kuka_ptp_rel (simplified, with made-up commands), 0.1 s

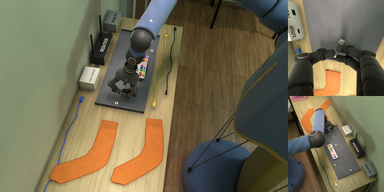R joints 109 2 -115 102 -59 2 -7, 708 193 52, 18 9 -98, -94 -26 -20, 0, tips 0 -13 157, 15 9 159, -15 11 159. Torso joints 564. Camera 314 925 1098, 22 -58 -79, -89 -44 8

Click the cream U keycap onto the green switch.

PTP_REL {A1 -0.04, A2 0.21, A3 0.08, A4 0.33, A5 -0.07, A6 -0.47, A7 1.06}
GRIP(0.0)
SET_thumb({thumb_x 0.0, thumb_y 1.6, thumb_z 0.2})
SET_index({index_x 0.0, index_y -1.0, index_z 0.6})
SET_middle({middle_x 0.0, middle_y -1.1, middle_z 0.0})
